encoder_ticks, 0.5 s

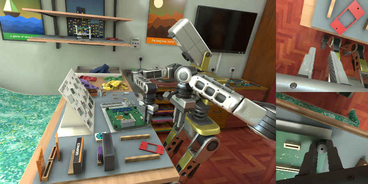R joints 80 10 -88 106 -99 93 63, 334 33 51, 0 0 -100, -55 84 0, 18. L joints 112 80 -85 132 -69 107 -122, 288 299 207, 0 0 -100, 6 -100 0, 26. Torso joints 403. Base. Camera 614 821 558, -24 -90 -36, -97 23 8
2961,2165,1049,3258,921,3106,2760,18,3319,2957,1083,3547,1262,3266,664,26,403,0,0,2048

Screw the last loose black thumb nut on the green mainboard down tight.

2920,2163,1088,3261,888,3148,3538,0,3319,2957,1083,3547,1262,3266,665,25,403,0,0,2048
